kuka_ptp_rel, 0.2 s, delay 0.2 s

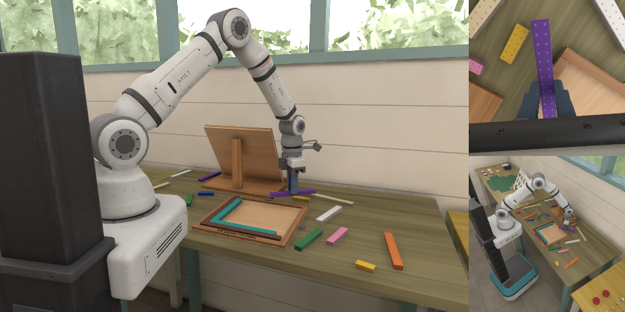R joints 40 46 97 -1 35 26, 499 -367 69, 2 -3 -100, -91 -42 0, 20. Torso joints 565. Base. Camera -539 -412 440, 94 23 -24, 23 -97 -2

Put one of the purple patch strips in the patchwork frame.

PTP_REL {A1 -1.04, A2 -2.63, A3 6.23, A4 0.13, A5 -3.51, A6 -7.29}
GRIP(0.0)
